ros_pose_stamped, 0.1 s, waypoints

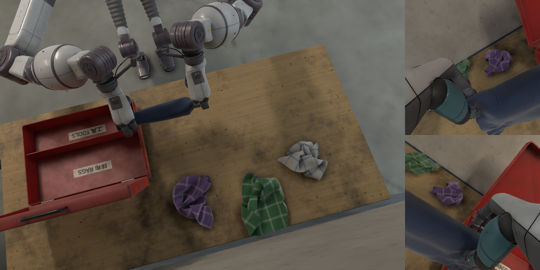R 843 -100 1011, 0 -1 -100, 100 -5 0, 37, tips 20 23 153, 30 81 155, 6 81 155. L 850 148 1025, 1 0 -100, -100 -4 -1, 0, tips 23 -45 154, 31 -65 155, 8 -63 155. Base. Camera 1278 66 2020, -29 6 -96, 30 95 -4
right_pose: {position: {x: 0.8433, y: -0.1002, z: 1.0114}, orientation: {x: 0.723, y: 0.690, z: -0.003, w: 0.001}}
right_gripper: {position: 0.0373}
right_thumb: {thumb_x: 0.0204, thumb_y: 0.0232, thumb_z: 0.1533}
right_index: {index_x: 0.0304, index_y: 0.0810, index_z: 0.1553}
right_middle: {middle_x: 0.0064, middle_y: 0.0808, middle_z: 0.1554}
left_pose: {position: {x: 0.8499, y: 0.1478, z: 1.0247}, orientation: {x: -0.722, y: 0.691, z: -0.005, w: 0.004}}
left_gripper: {position: 0.0000}
left_thumb: {thumb_x: 0.0234, thumb_y: -0.0447, thumb_z: 0.1542}
left_index: {index_x: 0.0313, index_y: -0.0650, index_z: 0.1548}
left_middle: {middle_x: 0.0080, middle_y: -0.0627, middle_z: 0.1554}
base: {forward: 0.0000, left: 0.0000, turn_left: 0.000}

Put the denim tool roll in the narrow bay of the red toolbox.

right_pose: {position: {x: 0.8432, y: -0.1011, z: 1.0120}, orientation: {x: 0.728, y: 0.685, z: -0.003, w: 0.001}}
right_gripper: {position: 0.0225}
right_thumb: {thumb_x: 0.0242, thumb_y: 0.0599, thumb_z: 0.1436}
right_index: {index_x: 0.0288, index_y: 0.0577, index_z: 0.1469}
right_middle: {middle_x: 0.0067, middle_y: 0.0663, middle_z: 0.1495}
left_pose: {position: {x: 0.8494, y: 0.1474, z: 1.0259}, orientation: {x: -0.721, y: 0.693, z: -0.004, w: 0.004}}
left_thumb: {thumb_x: 0.0257, thumb_y: -0.0802, thumb_z: 0.1387}
left_index: {index_x: 0.0291, index_y: -0.0437, index_z: 0.1446}
left_middle: {middle_x: 0.0072, middle_y: -0.0496, middle_z: 0.1481}
base: {forward: 0.0000, left: -0.0014, turn_left: 0.000}
